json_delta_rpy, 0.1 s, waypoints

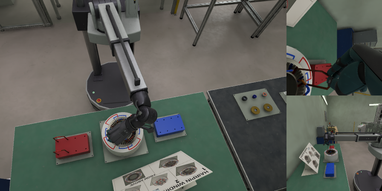R 802 3 223, -38 -44 -82, 76 -65 -1, 0, tips 16 40 121, 23 54 121, 7 52 123, -8 29 71, -16 30 61. Base. Camera 1055 54 1081, -46 12 -88, 12 99 7

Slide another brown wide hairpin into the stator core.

{"arm": {"position": {"x": 0.7, "y": 0.0, "z": -16.1}, "rotation": {"roll": 0.1, "pitch": -0.1, "yaw": 0.0}, "thumb": {"thumb_x": 1.7, "thumb_y": 16.2, "thumb_z": -7.6}, "index": {"index_x": -1.6, "index_y": -5.6, "index_z": -2.1}, "middle": {"middle_x": -1.8, "middle_y": -9.1, "middle_z": -4.6}, "ring": {"ring_x": -0.3, "ring_y": 0.0, "ring_z": -2.4}, "little": {"little_x": 0.8, "little_y": 0.2, "little_z": 2.1}}, "base": {"forward": -0.2, "left": 0.3, "turn_left": 0.0}}
